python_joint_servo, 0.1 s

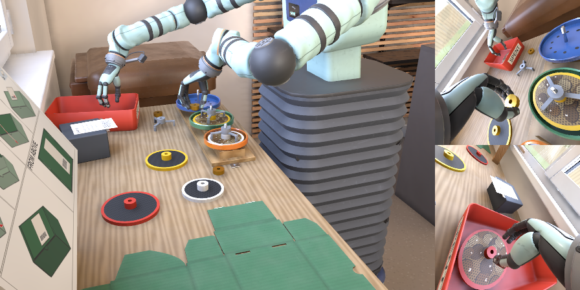R joints 58 48 -55 63 102 -53 -14, 618 -240 71, -1 0 -100, 72 69 0, 36, tips 13 15 104, 20 63 105, 5 63 105. L joints 66 37 -77 119 55 -84 90, 402 -11 111, 0 0 -100, -82 57 0, 22, tips 12 -22 104, 20 -57 105, 5 -56 105. Torso joints 261. Base. Camera 671 1127 529, -25 -87 -42, -96 29 -2
right.servo_j([1.010, 0.832, -0.963, 1.105, 1.785, -0.921, -0.248])
right.gripper.move(0.036)
right.move_thumb(0.013, 0.015, 0.104)
right.move_index(0.020, 0.063, 0.105)
right.move_middle(0.005, 0.063, 0.105)
left.servo_j([1.152, 0.642, -1.339, 2.072, 0.965, -1.464, 1.579])
left.gripper.move(0.022)
left.move_thumb(0.012, -0.022, 0.104)
left.move_index(0.020, -0.057, 0.105)
left.move_middle(0.005, -0.056, 0.105)
torso.move(0.261)
base.move(0.000, 0.000, 0.000)

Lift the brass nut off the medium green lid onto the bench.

left.servo_j([1.131, 0.724, -1.362, 1.945, 0.937, -1.132, 1.216])
left.gripper.move(0.007)
left.move_thumb(0.014, -0.042, 0.097)
left.move_index(0.019, -0.046, 0.102)
left.move_middle(0.005, -0.047, 0.102)
